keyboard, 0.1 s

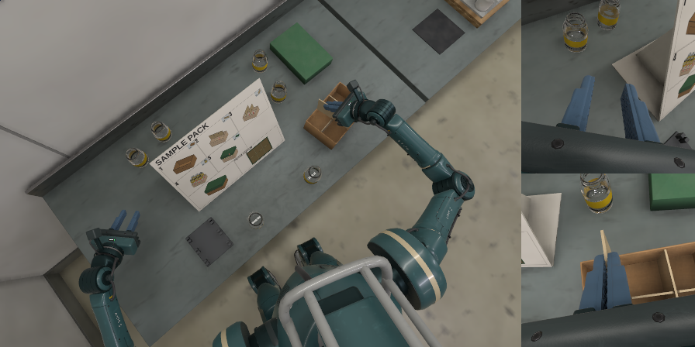R 233 958 446, -54 72 44, 62 -1 78, 2. L -387 914 73, 7 59 81, 100 -1 -8, 30. Base. Camera 1121, 0 98 21, 100 0 0

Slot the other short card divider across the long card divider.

R> d1 w2 x2
